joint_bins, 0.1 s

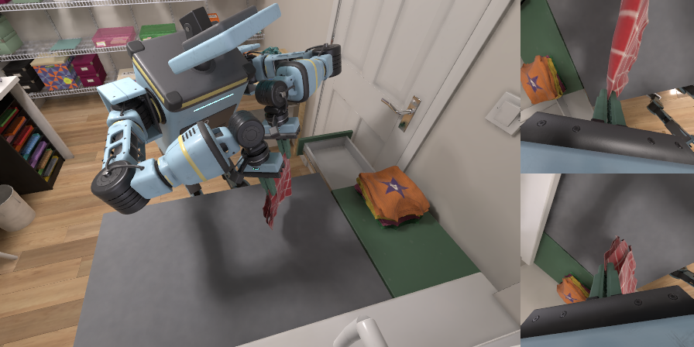R joints 120 29 -74 101 -98 93 134, 545 -90 1025, 27 16 -95, -85 -42 -32, 3. L joints 136 22 -91 110 91 -94 24, 469 56 1022, 29 9 -95, -85 -43 -30, 4. Torso joints 384. Base. Camera 841 -408 1553, -50 47 -73, 68 73 0

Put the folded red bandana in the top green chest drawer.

128 128 128 128 128 128 128 0 128 128 128 128 128 128 128 0 128 131 137 134
